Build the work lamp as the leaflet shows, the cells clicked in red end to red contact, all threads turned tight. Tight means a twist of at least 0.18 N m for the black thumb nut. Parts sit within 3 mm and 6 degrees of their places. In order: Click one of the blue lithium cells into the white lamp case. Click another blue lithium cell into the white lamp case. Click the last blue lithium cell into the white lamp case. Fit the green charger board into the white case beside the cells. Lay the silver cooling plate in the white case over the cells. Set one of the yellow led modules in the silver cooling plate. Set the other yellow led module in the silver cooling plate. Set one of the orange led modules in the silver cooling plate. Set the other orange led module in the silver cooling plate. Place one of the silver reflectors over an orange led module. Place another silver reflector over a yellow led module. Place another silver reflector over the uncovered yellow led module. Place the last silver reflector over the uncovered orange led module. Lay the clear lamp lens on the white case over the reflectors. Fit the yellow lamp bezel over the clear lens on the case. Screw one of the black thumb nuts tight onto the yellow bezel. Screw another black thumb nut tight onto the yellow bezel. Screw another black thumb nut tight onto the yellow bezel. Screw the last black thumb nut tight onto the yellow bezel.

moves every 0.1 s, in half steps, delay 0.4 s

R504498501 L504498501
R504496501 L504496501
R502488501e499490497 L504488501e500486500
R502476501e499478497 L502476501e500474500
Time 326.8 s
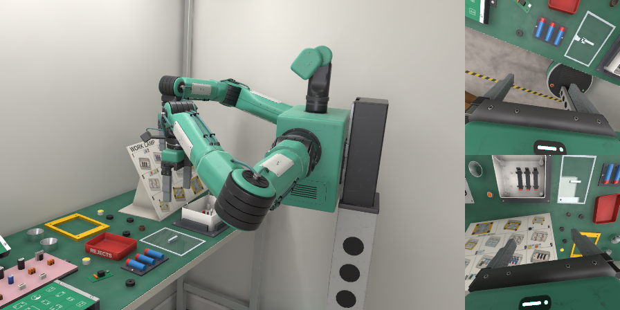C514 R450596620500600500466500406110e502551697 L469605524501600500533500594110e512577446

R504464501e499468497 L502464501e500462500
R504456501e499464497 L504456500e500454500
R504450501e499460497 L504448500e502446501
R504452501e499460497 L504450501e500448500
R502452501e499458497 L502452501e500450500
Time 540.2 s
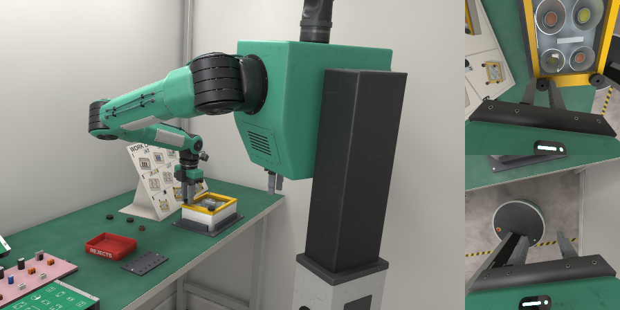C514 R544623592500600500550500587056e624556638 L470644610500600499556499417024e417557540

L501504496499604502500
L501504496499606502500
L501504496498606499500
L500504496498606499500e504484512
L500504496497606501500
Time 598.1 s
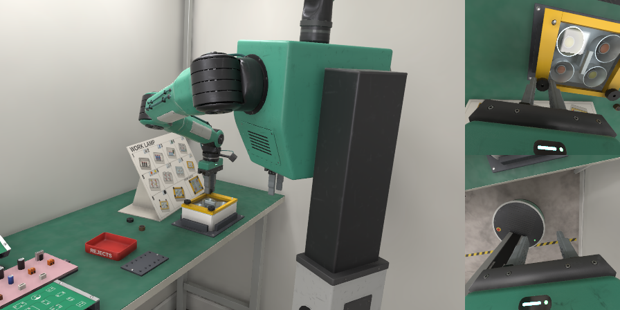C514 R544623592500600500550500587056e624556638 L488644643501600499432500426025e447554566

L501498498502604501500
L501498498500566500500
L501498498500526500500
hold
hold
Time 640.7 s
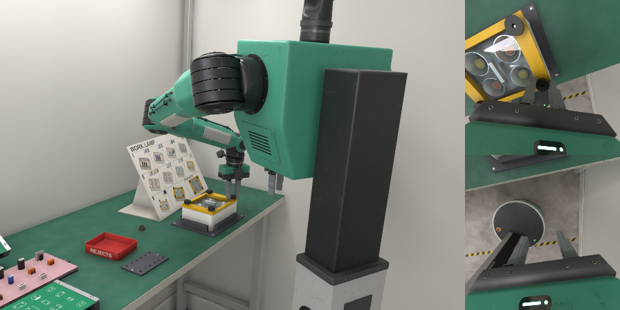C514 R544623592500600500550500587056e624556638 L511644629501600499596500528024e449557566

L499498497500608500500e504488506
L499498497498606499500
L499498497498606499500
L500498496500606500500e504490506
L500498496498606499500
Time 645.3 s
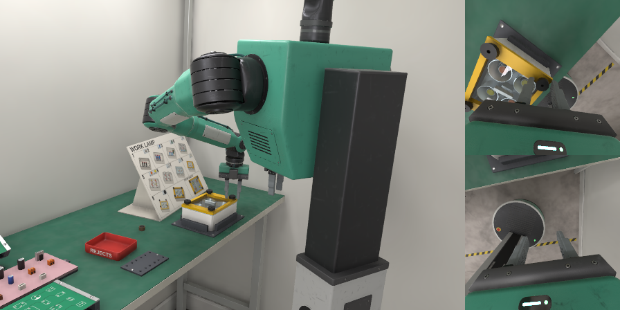C514 R544623592500600500550500587056e624556638 L511644629501600499599499513033e449557566

L501498498500394500500e504514495
L500500496500392500500
L499498497502394501500
L500500496502400501500e502516494
L499498497500436500500
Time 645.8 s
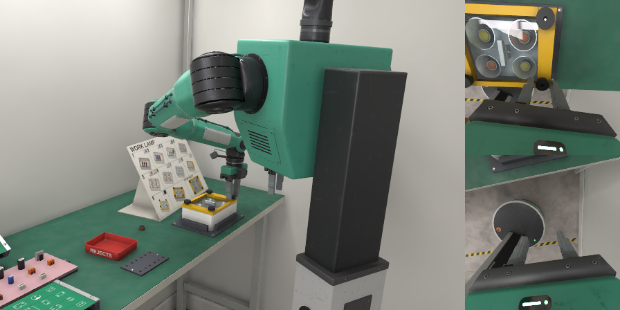C514 R544623592500600500550500587056e624556638 L511644629501600499553501585033e450560565

L501496498500476500500
hold
L499498497
hold
L499498497
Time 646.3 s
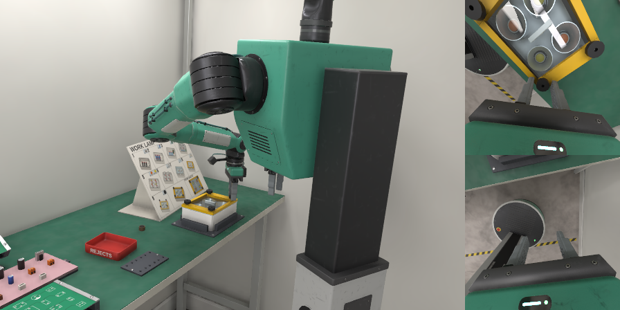C514 R544623592500600500550500587056e624556638 L511644629501600499479501598033e450564563

L499498497
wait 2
L499498497500546500467
L499498497500592500500e502486507
L499498497500612500500
L499498497500614500500e503482510
L499498497501614498500
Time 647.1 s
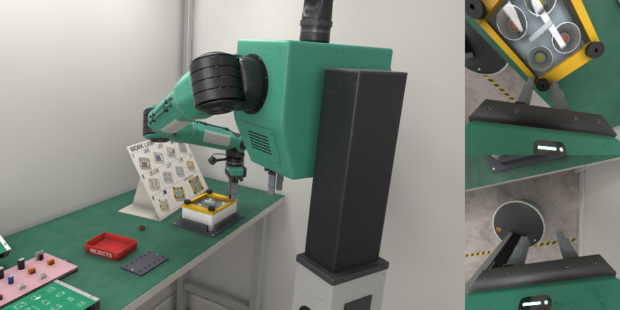C514 R544623592500600500550500587056e624556638 L511644629501600499479501598033e450563563

L500498496500614500500e502484507
L500498496500614500500
L500498496498616499500e505484508
L500498496498614499500
L499498497500614500500
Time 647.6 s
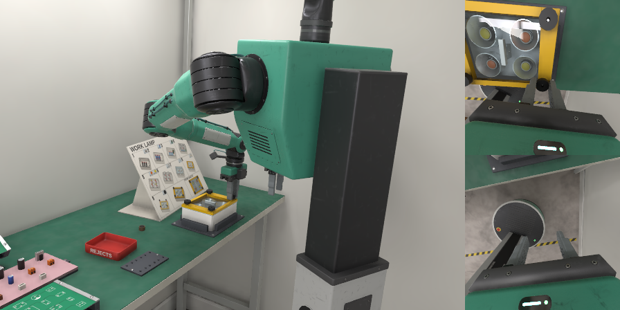C514 R544623592500600500550500587056e624556638 L511645629500600499567500574024e449559565

L499498497500614500500e504488506
L499498497500614500500
L499498497500614500500e504488506
L499498497498614499500
L499498497498614499500e506490507
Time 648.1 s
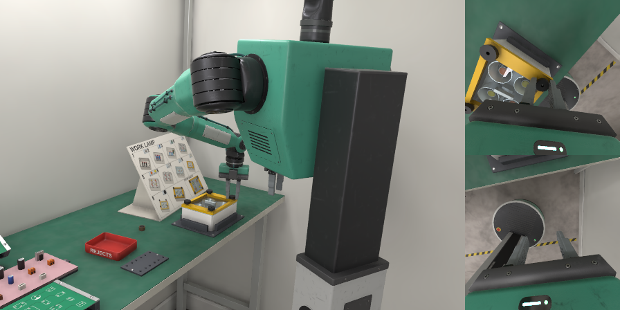C514 R544623592500600500550500587056e624556638 L511645629500600499595499469024e450555567

L499498497500614500500
L497498497500614500500
L497498497498614499500e505492504
L499498497498614499500
L499498497500612500500
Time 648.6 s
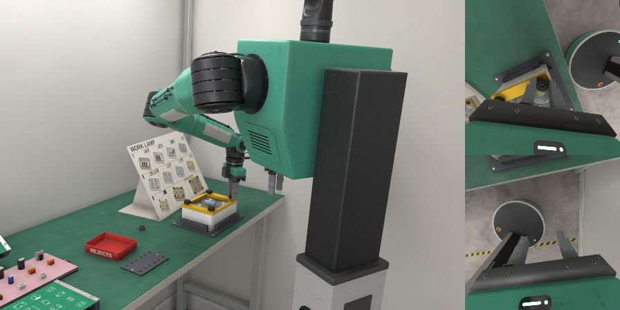C514 R544623592500600500550500587056e624556638 L511645629500600499522499402024e450552568

L499498497500598500500e505494504
L499498497500582500500
L499498497500572500500
L499498497500570500500
L499498497500572500500e505496504
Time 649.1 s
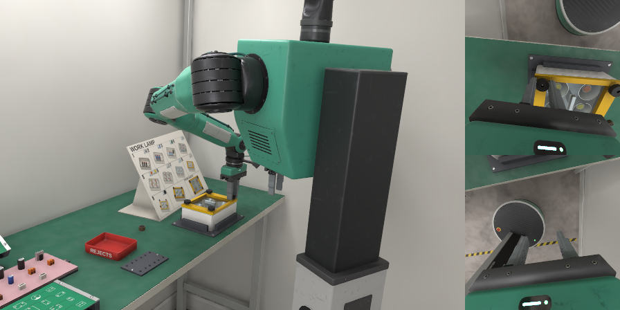C514 R544623592500600500550500587056e624556638 L511645629501600499428500431024e451550569

L499498497500570500500
L499498497500494500500
hold
hold
hold
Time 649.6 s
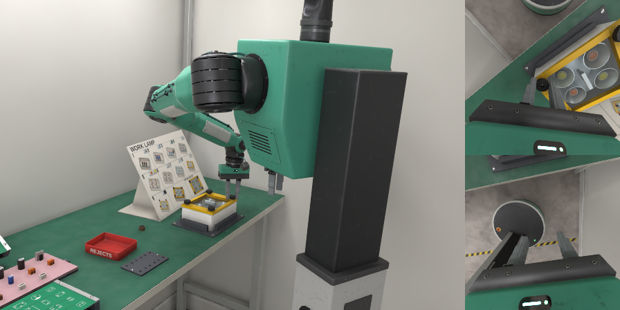C514 R544623592500600500550500587056e624556638 L510645629501600499401501490024e451549570

hold
L499498497500516500500
L499498497500530500500
L499498497500526500500
hold
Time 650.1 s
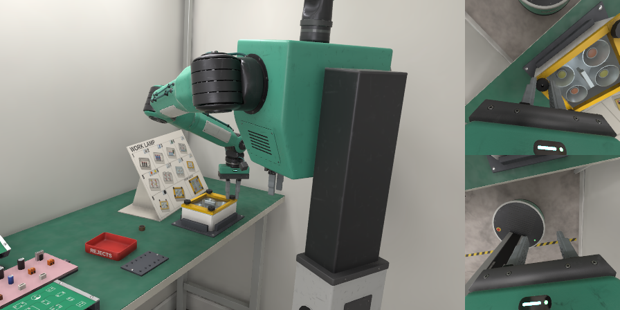C514 R544623592500600500550500587056e624556638 L510645629501600499402501481024e451549569

hold
L501498498500502500510
hold
L500494496
L496474494
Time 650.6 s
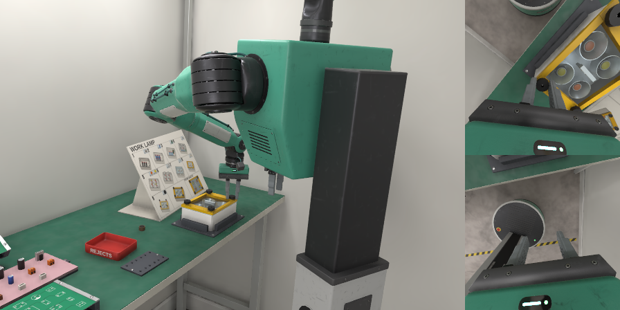C514 R544623592500600500550500587056e624556638 L510645629501600499400501495024e451549569

L487450491e479466498
L460430476e448448484
L434420460e424440469
L421416450
L421420450
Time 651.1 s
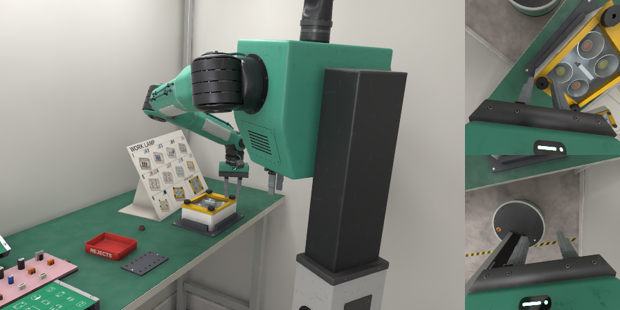C514 R544623592500600500550500587056e624556638 L509640629501600499400501496034e448546569

L436436460500500500500
L457454473
L478476485
hold
hold
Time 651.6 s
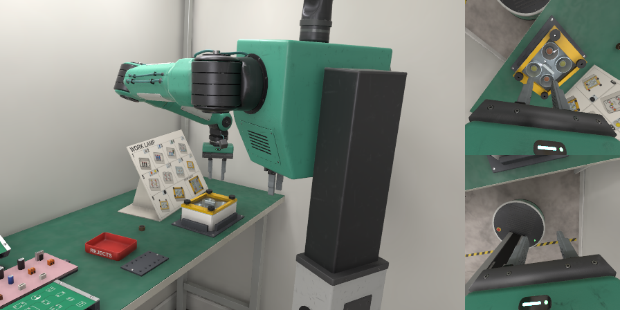C514 R544623592500600500550500587056e624556638 L491620618501600500400501496034e428531558

hold
hold
hold
hold
hold
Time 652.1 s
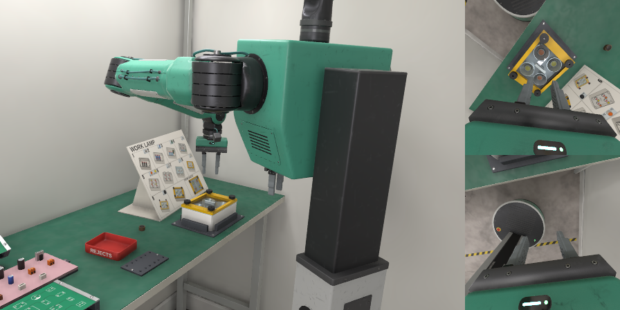C514 R544623592500600500550500587056e624556638 L489617617501600499400501496034e425529556

hold
hold
hold
hold
hold
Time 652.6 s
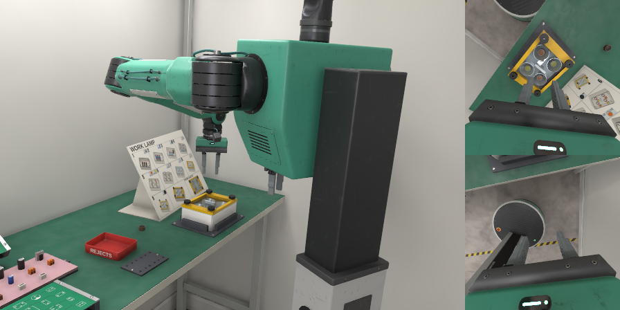C514 R544623592500600500550500587056e624556638 L489617617501600499400501496034e425529556

hold
hold
hold
hold
hold
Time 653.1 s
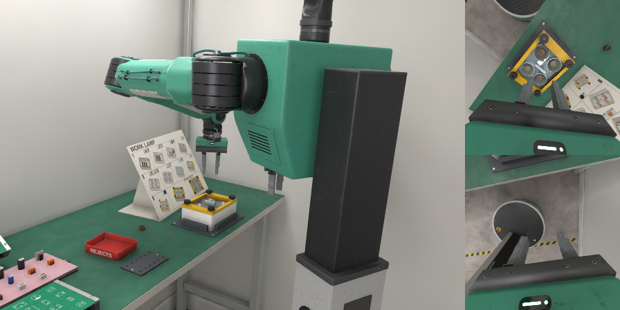C514 R544623592500600500550500587056e624556638 L489617617501600499400501496034e425529556

done
